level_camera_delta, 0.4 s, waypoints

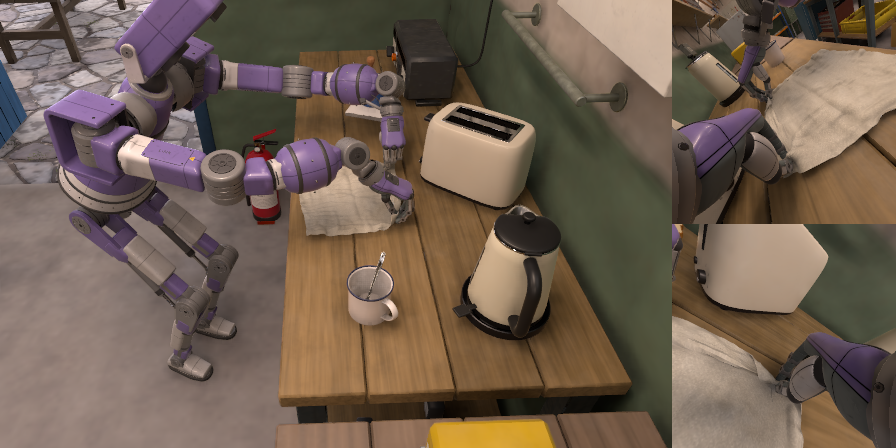R 142 812 966, 6 100 0, 100 -6 -6, 0, tips 15 44 123, 21 55 125, 4 53 124, -12 50 122. L 135 811 1182, 0 100 -2, -7 2 100, 0, tips 16 -40 122, 17 -54 124, 7 -45 63, -10 -43 56. Camera 1691, -1 66 75, 100 2 0

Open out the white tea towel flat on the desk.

R500500500t502517493i499488495m501497498r500500500 L500502500503520500501t502485494i503515493m500500500r500501500
